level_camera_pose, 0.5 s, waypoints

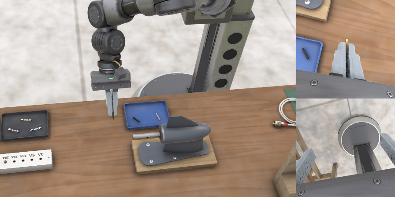R -119 759 1236, 0 100 0, -17 0 99, 110. L -28 982 785, 10 84 -54, -98 -1 -19, 3. Camera 1070, 6 76 65, 100 -8 0
R470690559500600500483500599110 L493746446510584446402499481003

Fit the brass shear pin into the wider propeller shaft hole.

L514736436510584446402500481000
